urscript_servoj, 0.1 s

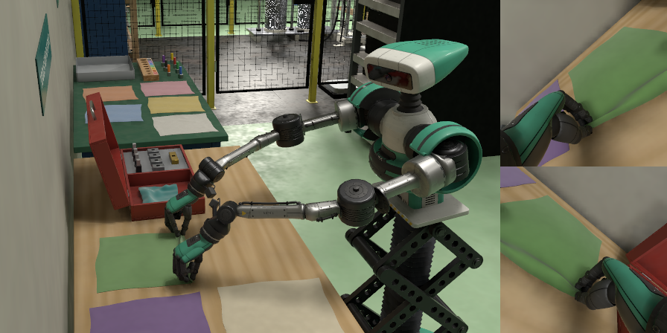R joints 84 13 -84 45 -128 54 -135, 730 -105 16, 0 0 -100, 100 -7 0, 1, tips 15 36 126, 24 52 126, 7 51 126, -10 40 66, -21 39 60. L joints 82 13 -76 38 56 -49 27, 746 133 16, 1 0 -100, -100 5 -1, 2, tips 15 -35 126, 25 -52 126, 6 -52 126, -10 -40 66, -21 -39 60. Torso joints 229. Base. Camera 978 1469 951, -26 -87 -41, -96 28 2
servoj([1.4695, 0.2269, -1.4575, 0.7773, -2.2257, 0.9404, -2.3505]) # right
rq_move(252) # right
set_thumb([0.015, 0.036, 0.126]) # right
set_index([0.024, 0.052, 0.126]) # right
set_middle([0.007, 0.051, 0.126]) # right
set_ring([-0.010, 0.040, 0.066]) # right
set_little([-0.021, 0.039, 0.060]) # right
servoj([1.4345, 0.2269, -1.3218, 0.6566, 0.9767, -0.8613, 0.4769]) # left
rq_move(250) # left
set_thumb([0.015, -0.035, 0.126]) # left
set_index([0.025, -0.052, 0.126]) # left
set_middle([0.006, -0.052, 0.126]) # left
set_ring([-0.010, -0.040, 0.066]) # left
set_little([-0.021, -0.039, 0.060]) # left
set_torso([0.229])
set_base([0.000, 0.000, 0.0000])

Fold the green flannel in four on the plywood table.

servoj([1.4663, 0.2178, -1.4580, 0.7599, -2.2218, 0.9366, -2.3582]) # right
rq_move(253) # right
set_thumb([0.016, 0.047, 0.122]) # right
set_index([0.023, 0.045, 0.124]) # right
set_middle([0.006, 0.047, 0.124]) # right
set_ring([-0.010, 0.040, 0.065]) # right
set_little([-0.021, 0.039, 0.059]) # right
servoj([1.4326, 0.2166, -1.3208, 0.6359, 0.9814, -0.8565, 0.4662]) # left
rq_move(255) # left
set_thumb([0.017, -0.058, 0.117]) # left
set_index([0.022, -0.042, 0.122]) # left
set_middle([0.005, -0.041, 0.121]) # left
set_ring([-0.010, -0.040, 0.064]) # left
set_little([-0.021, -0.039, 0.058]) # left
set_base([0.000, 0.000, 0.0001])
